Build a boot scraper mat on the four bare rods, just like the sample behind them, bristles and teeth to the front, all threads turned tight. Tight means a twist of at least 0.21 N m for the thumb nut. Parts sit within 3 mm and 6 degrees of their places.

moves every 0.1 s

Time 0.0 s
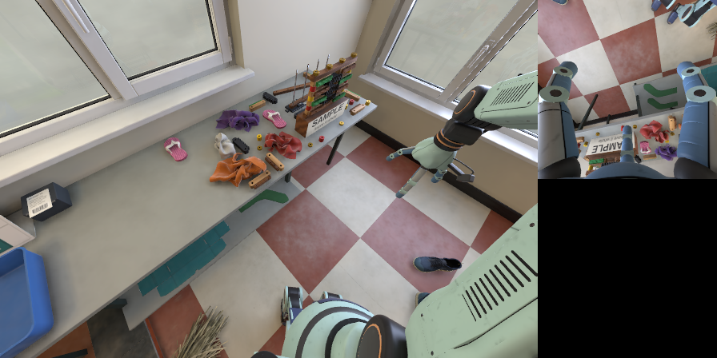C557 R613622332500600501401500514142t500418647i571541647m429541647e573516267

Rt500501500i499500500m501500500
R495502500500501500500t500512500i490494500m510494500
R486506500500503500500
R473511499500506500500t500510499i491495499m509495499
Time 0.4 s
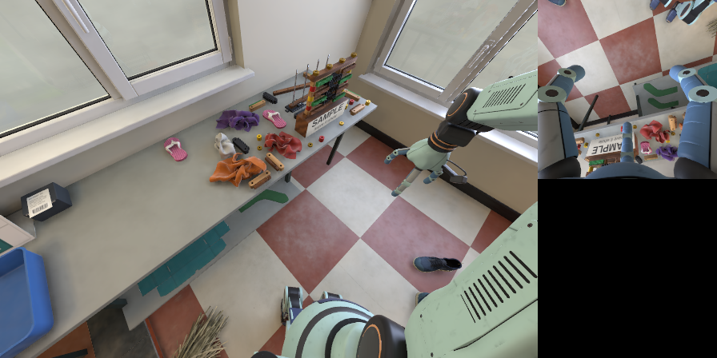C557 R608624332500600501402500517125t500429647i561535647m439535647e572516267

R460515499500511500500t500507499i491495499m509495499
R452518499500516500500t500506500i490495500m510495500
R450520499500519500500t500506500i490494500m510494500
R450520499500520500500t500506500i490494500m510494500
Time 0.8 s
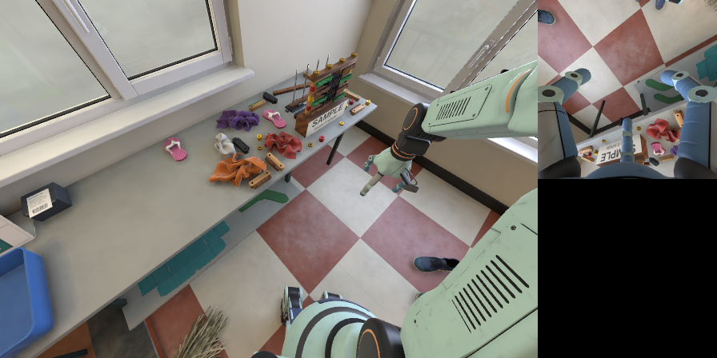C557 R587633331501600500409501541103t500437647i550529647m450529647e566515267

R451519499500522501500t500507500i496497500m504497500
R451519499500523501500t500508500i496497500m504497500
R452519499500522501500t500508500
R450520499500522501500t500501501i493496500m507496500
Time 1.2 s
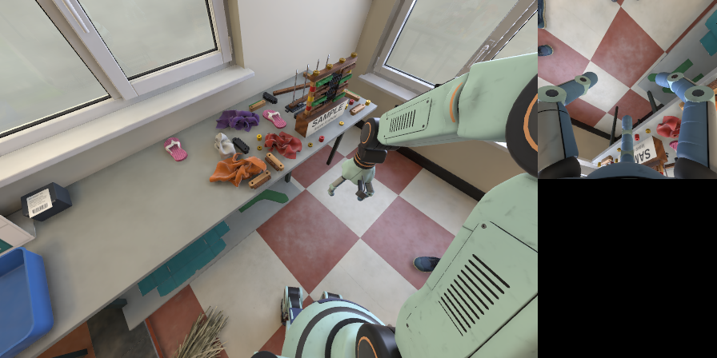C557 R566641331501600500428500569089t500446647i545526647m455526647e560516270

R449520499500521500500t500511500i479488497m521488497
R452519499500517500500t500502500i500501500m500501500
R457517499500513501500t500499499i504503500m496503500
R469512500501509501500t500497500i510506501m490506501
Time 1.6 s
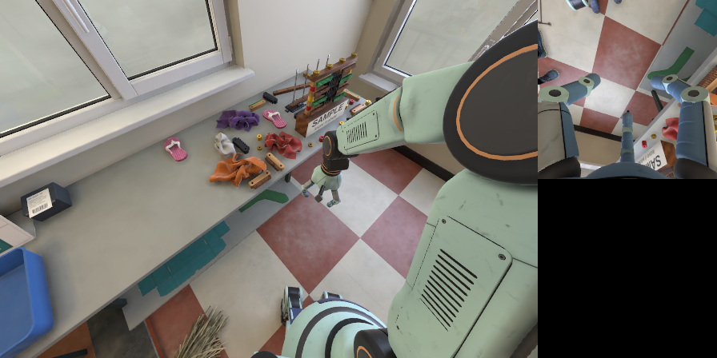C557 R546649330501600500446501584081t500448647i541524646m459524646e552519275

R481508500500505501500
R490504500t500501500
hold
hold
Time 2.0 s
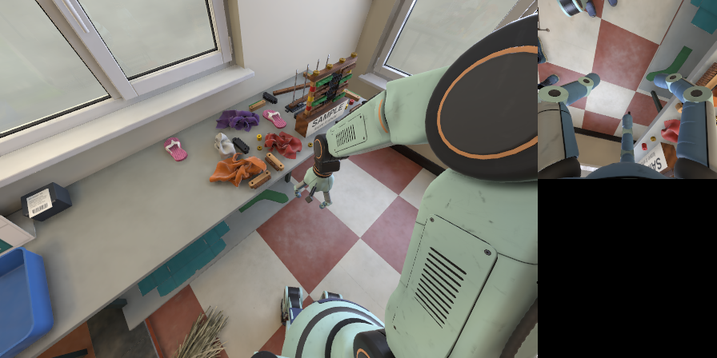C557 R542651330500600500448501586085t500449647i543525647m457525647e550520277

hold
B501499501
B502498503
B505495506
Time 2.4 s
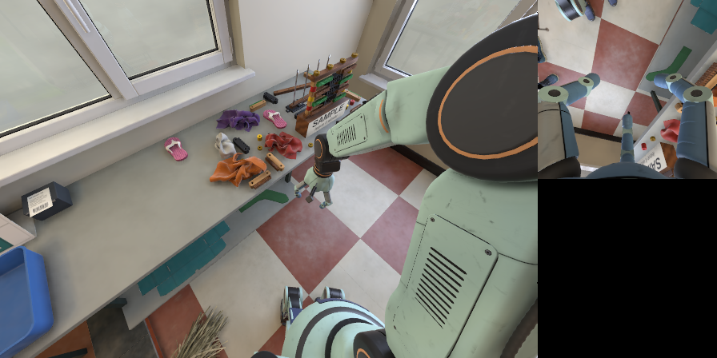C557 R542650330500600500448500586085t500449647i543525647m457525647e550520277

B508492509
B510490512
B513488515
B515486518
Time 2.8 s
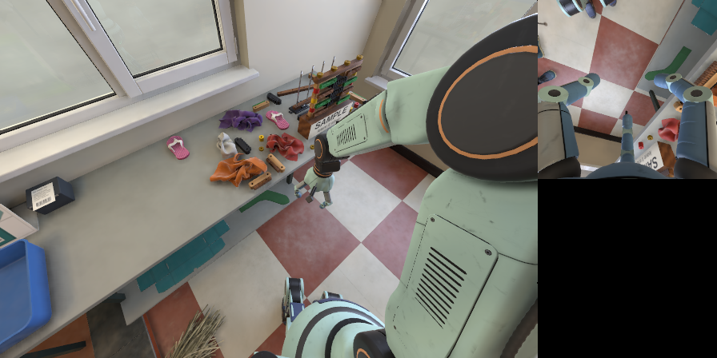C557 R542650330500600500448500586085t500449647i543525647m457525647e550520277

B518483521
B520481523
B522479526
B524478528
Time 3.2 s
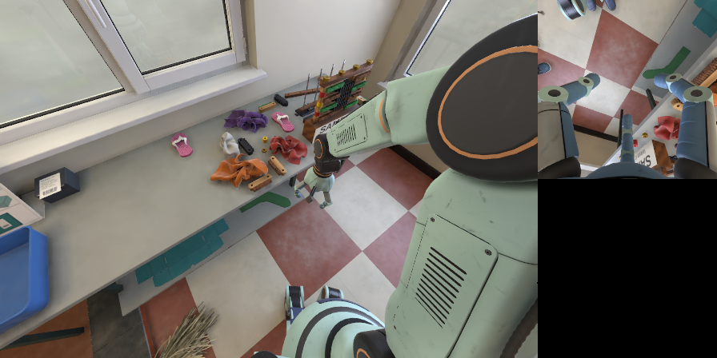C557 R542650330500600500448500586085t500449647i543525647m457525647e549520276

B527476531
B529474533
B530472535
B532470538
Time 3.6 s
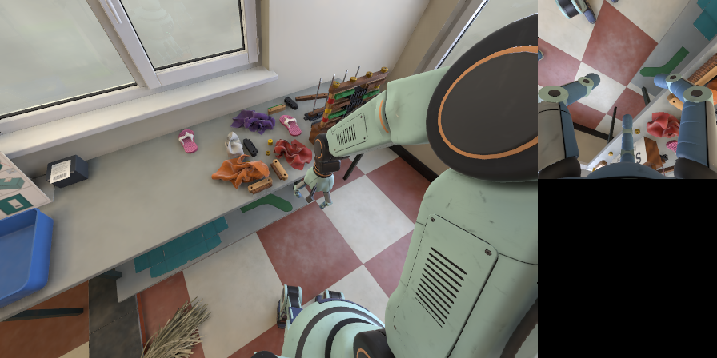C557 R542650330500600500448500586085t500449647i543525647m457525647e549520275

B534469540
B536468541
B537467542
B538465544
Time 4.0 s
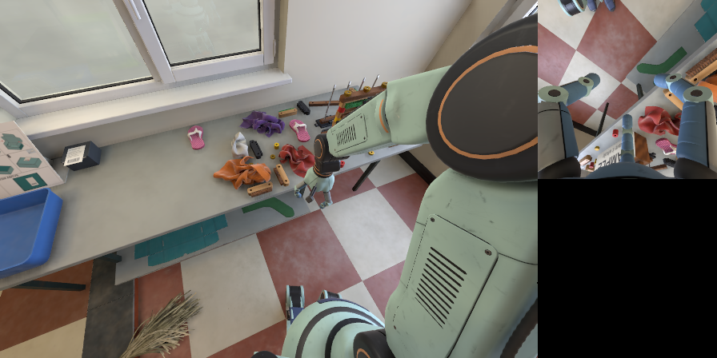C557 R542650330500600500448500586085t500449647i543525647m457525647e549520275

B539464545
B540464546
B540464547
B541463547
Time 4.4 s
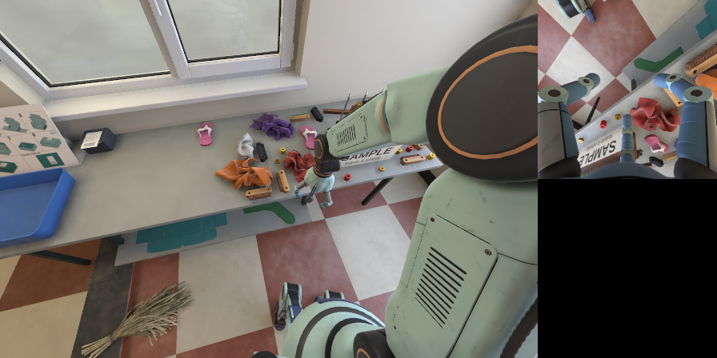C557 R542651330500600500448500586085t500449647i543525647m457525647e550520277

B542462548
B542462548
B542463548
B542462549
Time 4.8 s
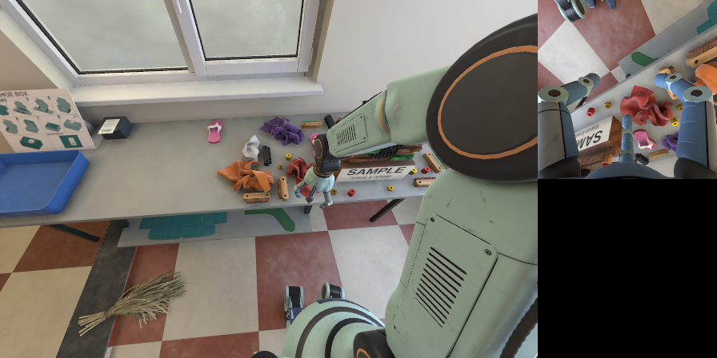C557 R542650330500600500448500586085t500449647i543525647m457525647e549520275

B542462549
B541463547
B541463547
B540464546
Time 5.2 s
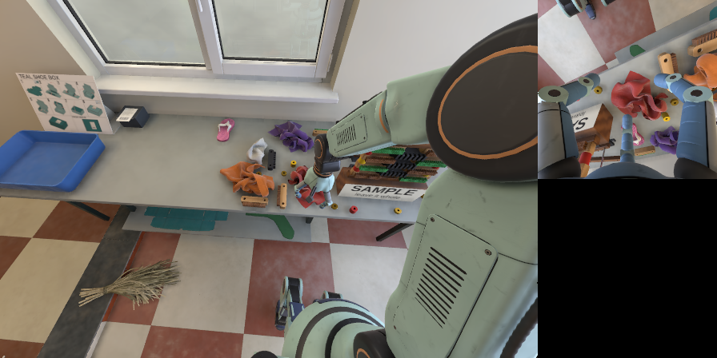C557 R542650330500600500448500586085t500449647i543525647m457525647e550520277

B540465545
B538466544
B537466543
B535467541
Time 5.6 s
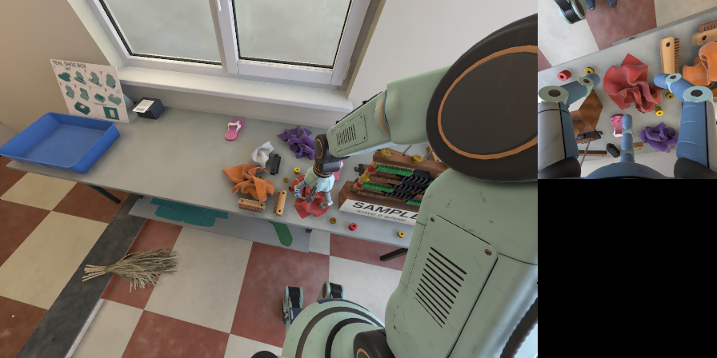C557 R542651330500600500448500586085t500449647i543525647m457525647e548520275

B534469539
B533471538
B531472536
B528473533
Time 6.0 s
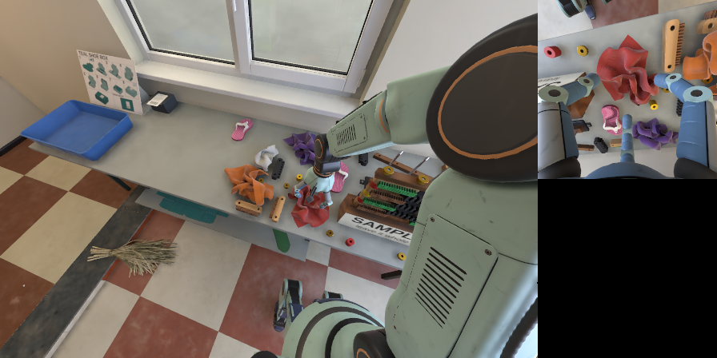C557 R542651330500600499448500586085t500449647i543525647m457525647e549520275

B527475531
B525477529
B523479527
B520481524
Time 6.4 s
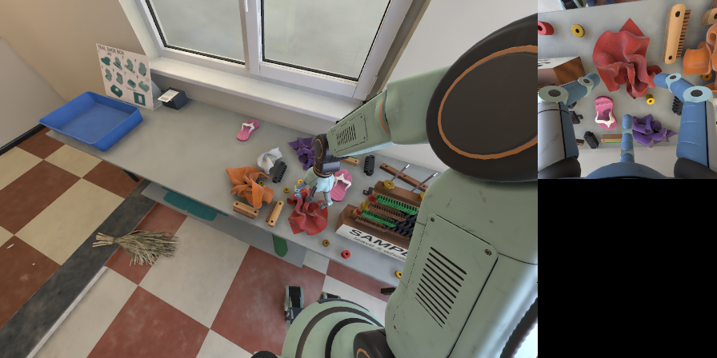C557 R542651330500600500448500586085t500449647i543525647m457525647e549520275

B518483521
B515485518
B513488516
B511490513
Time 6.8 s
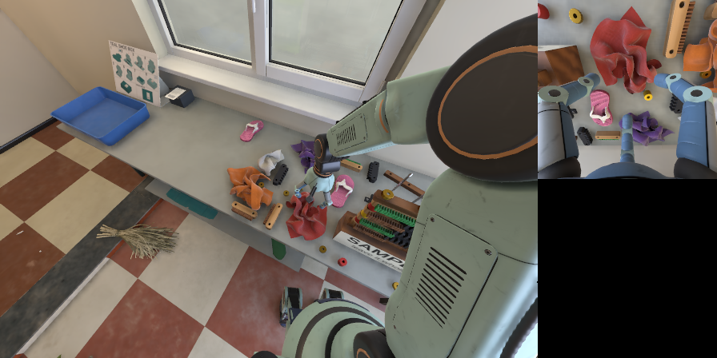C557 R542651330500600500448500586085t500449647i543525647m457525647e549520276

B508492510
B505494506
B503497503
hold
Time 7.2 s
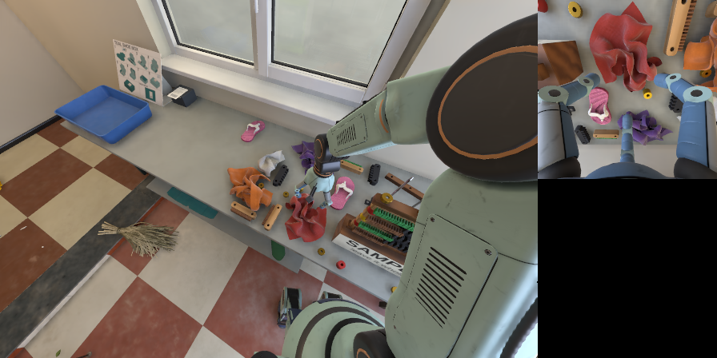C557 R542651330500600500448500586085t500449647i543525647m457525647e550520277

hold
hold
hold
hold
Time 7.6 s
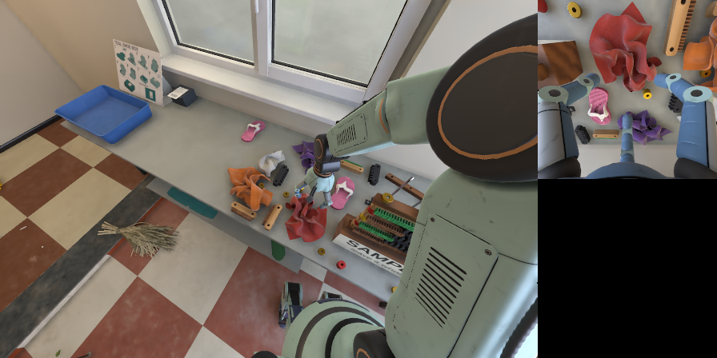C557 R542651330500600500448500586085t500449647i543525647m457525647e550520277

hold
R491501498
R479503495
R464505492
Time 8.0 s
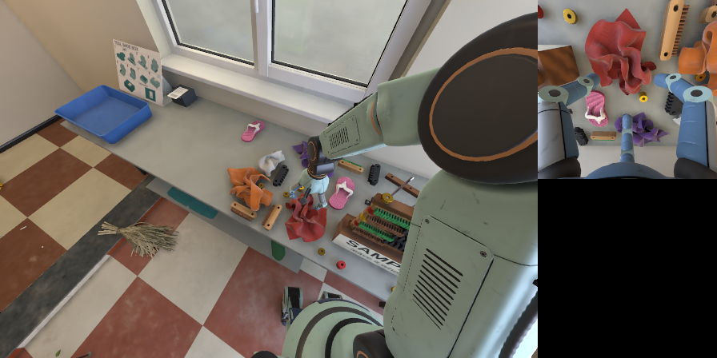C557 R535651329500600500448500586085t500449647i543525647m457525647e548520277

R452507490
R444508488
R442509489
R442510491
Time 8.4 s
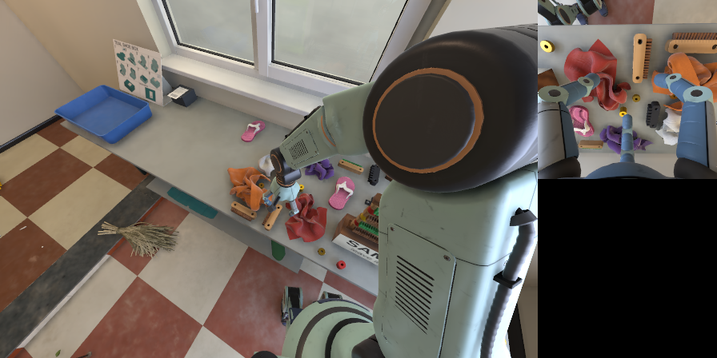C557 R511655324501600500448501586085t500449647i543525647m457525647e537522278

R442511492
R441514494
R442517496
R445523500
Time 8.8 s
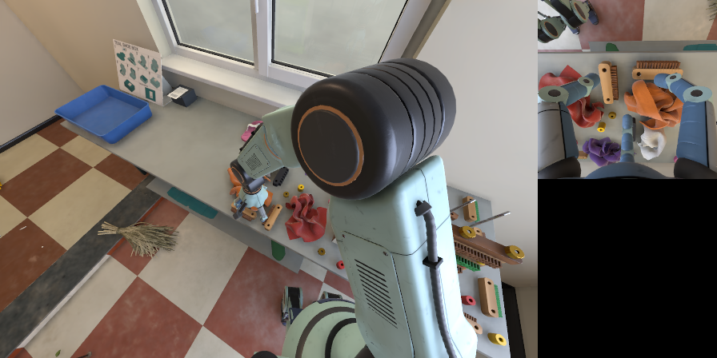C557 R486662322501600499448501586085t500449647i543525647m457525647e523529281

R450528505501500501500
R464533511
R480534515
R491526513
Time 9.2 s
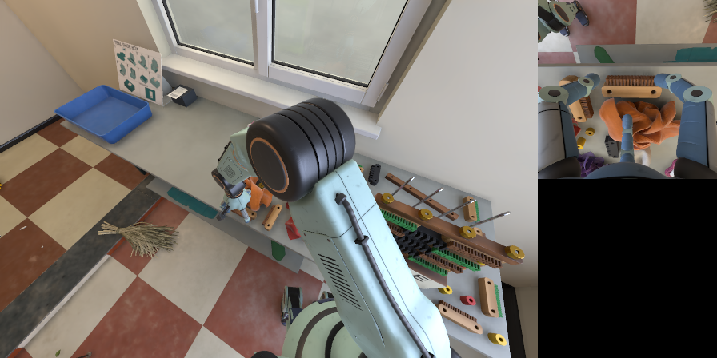C557 R472676326501600500448501586085t500449647i543525647m457525647e510543287

R497517507
R500508503
hold
hold
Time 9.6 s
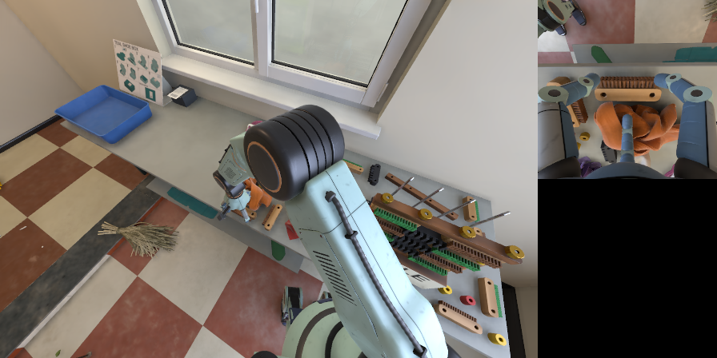C557 R471679327500600500448500586085t500449647i543525647m457525647e509547290

hold
R500506501
R500513501t500506500i495497500m505497500
R500516501t500512500i490494500m510494500
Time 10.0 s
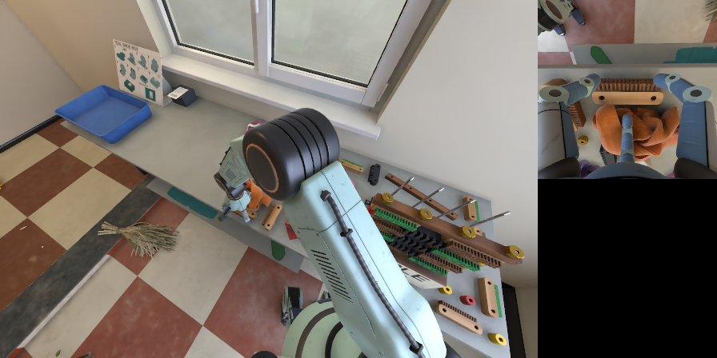C557 R471682328500600500448500586080t500452647i541524647m459524647e508549291

R500515501t500512500i490494500m510494500
R500512500t500512500i490494500m510494500
R500508500500501500500t500508500i493496500m507496500
R500504500t500504499i495497499m505497499
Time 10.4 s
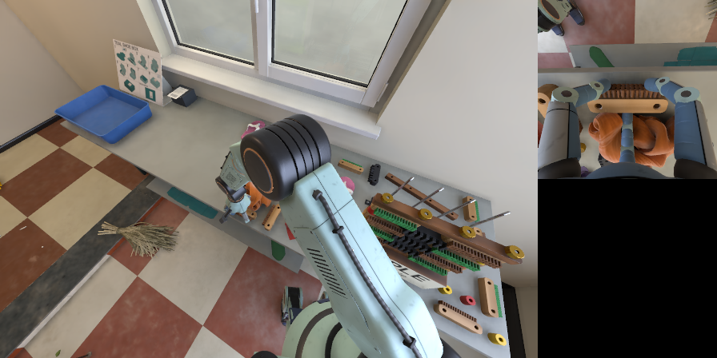C557 R471687328500600500449500586056t500465647i531517647m468519647e507553292

Rt500507498i490495497m511494497
Rt500507498
R500501500
Rt500505499m511493497
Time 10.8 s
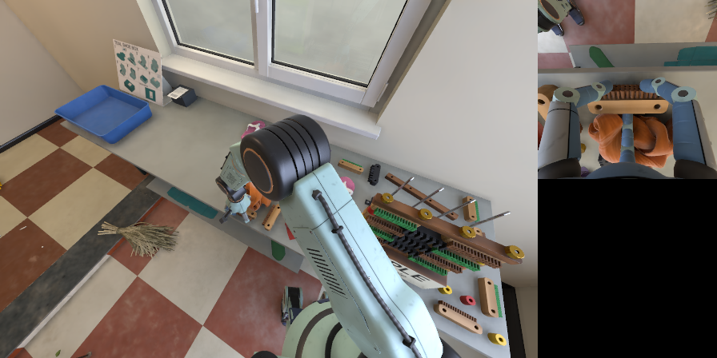C557 R471687328500600500449500586050t500468646i527513645m468519647e507553292

Rt500505499i493499499
hold
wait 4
R503491500
R508480500
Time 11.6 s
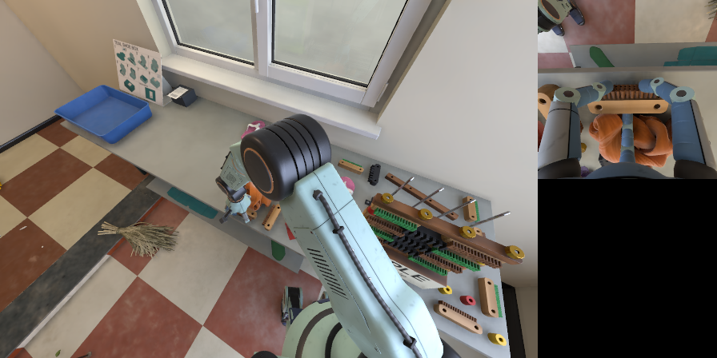C557 R472685328500600500449500586049t500469646i526512645m468519647e508552292

R518467499
R529457497
R539454496
R545457497
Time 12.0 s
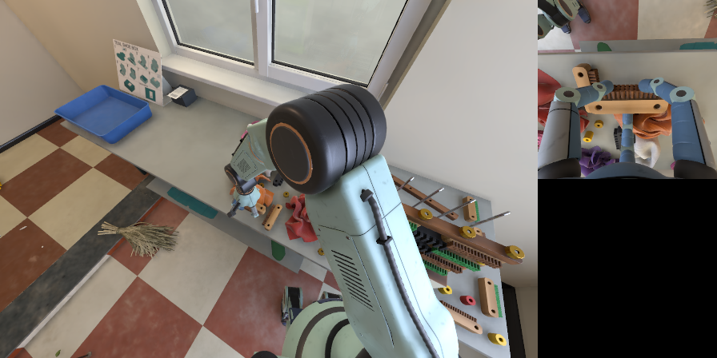C557 R484669327500600501449499586048t500469646i526512645m468519647e518537286

R548460499
R551464502
R554469506499500499500
R556472509
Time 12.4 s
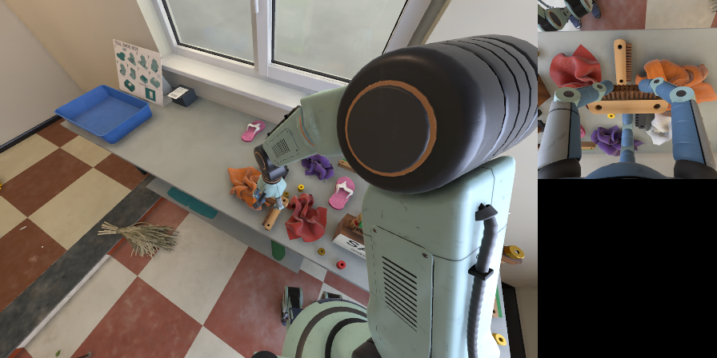C557 R506653328499600500449499586048t500469646i526511645m468519647e534524279

R556474510
R557475511
R557475511
R557475511
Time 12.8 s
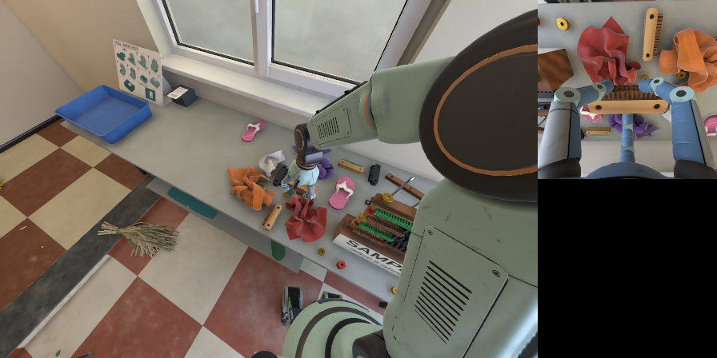C557 R531641332499600500449500586048t500469646i526511645m468519647e547517272

R557475511499500498500
R557476510
R559477507
R559479503
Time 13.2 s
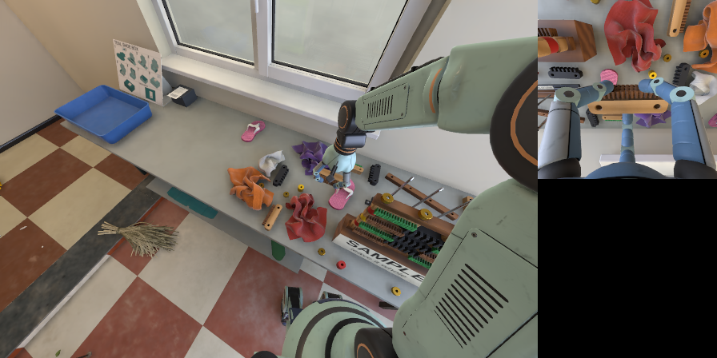C557 R556631336500600499449501586048t500469646i526511645m468519647e556514268

R560479500
R560481496
R561481495
R560481495
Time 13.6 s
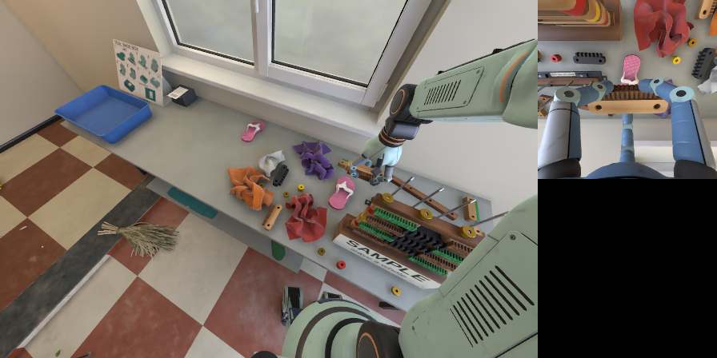C557 R583622335501600500449501586048t500469646i526511645m468519647e563513264

R560482495
R560483494
R561483493499501499500
R560484493
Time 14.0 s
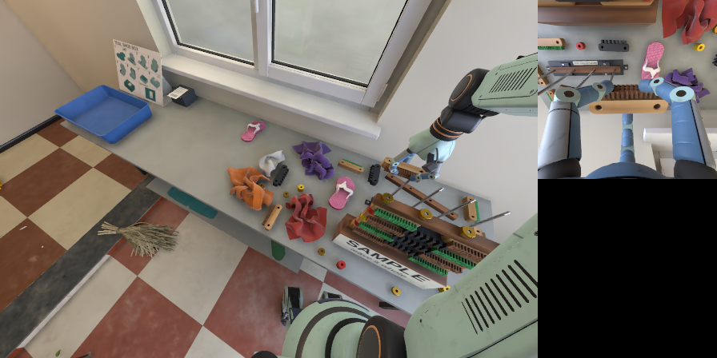C557 R609614332501600499449501586048t500469646i526511645m468519647e570514264

R554487493
R546489494
R531493496
R518496497
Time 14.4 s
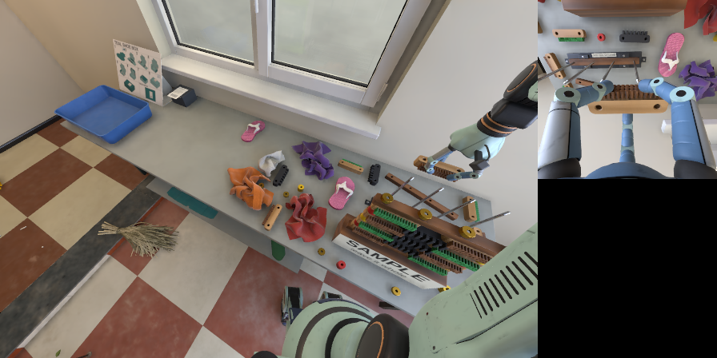C557 R629609329501600499450502586048t500469646i526511645m468519647e577517266

R508498499
R502499500500500499500
hold
hold
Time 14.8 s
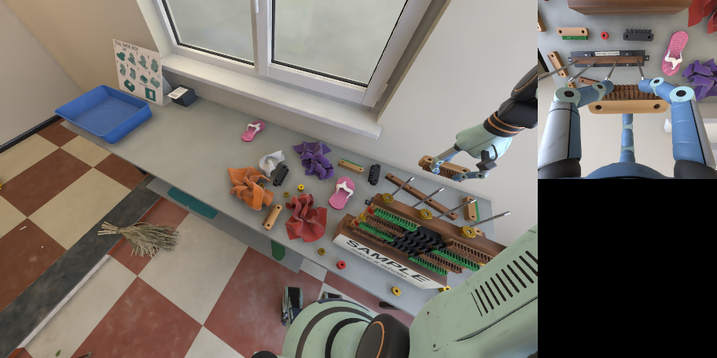C557 R631609329502600499450502586048t500469646i526511645m468519647e578517266

R502510498501500500500
R504521497502500500500
R505527497
R503526498
